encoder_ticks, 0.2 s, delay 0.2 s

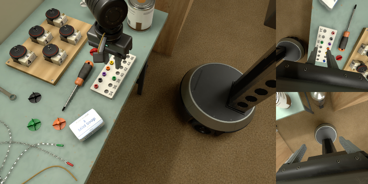R joints 139 1 -87 114 -68 45 -147, 317 18 306, 0 0 -100, 0 -100 0, 110. L joints -46 138 10 84 -46 36 35, 526 553 116, 0 0 -100, 100 3 0, 30. Torso joints 637. Camera 327 840 603, 15 -43 -89, -90 -44 6
3628,2064,1053,3348,1274,2559,378,110,1530,3621,2162,3005,1528,2454,2451,30,637

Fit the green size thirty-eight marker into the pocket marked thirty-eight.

done
